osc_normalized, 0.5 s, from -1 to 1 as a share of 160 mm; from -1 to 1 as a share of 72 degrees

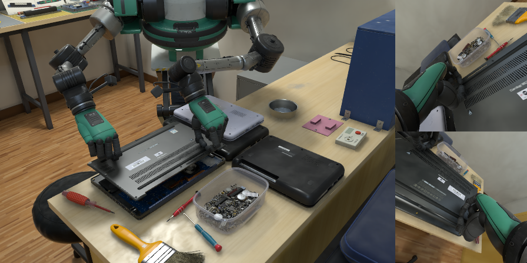R 660 -226 61, 3 1 -100, 78 63 4, 0, tips 18 36 107, 20 52 108, 6 46 62, -10 43 56, -22 42 51. L 638 27 59, 3 1 -100, -77 -63 -2, 0, tips 18 -37 106, 20 -54 108, 6 -45 62, -10 -43 56, -22 -42 51. Base. Camera 1418 -45 584, -86 5 -51, 7 100 -2

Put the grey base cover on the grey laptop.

[-0.004, -0.003, -0.020, 0.000, 0.000, 0.000, 1.00, 0.007, -0.001, 0.000, 0.000, 0.000, 0.000, 0.000, 0.000, 0.000, 0.000, 0.000, 0.000, 0.000, 0.000, 0.000, -0.002, 0.001, -0.021, 0.000, 0.000, 0.000, 0.99, 0.000, 0.000, 0.000, 0.000, 0.000, 0.000, 0.000, 0.000, 0.000, 0.000, 0.000, 0.000, 0.000, 0.000, 0.000, 0.000, 0.000, 0.000]
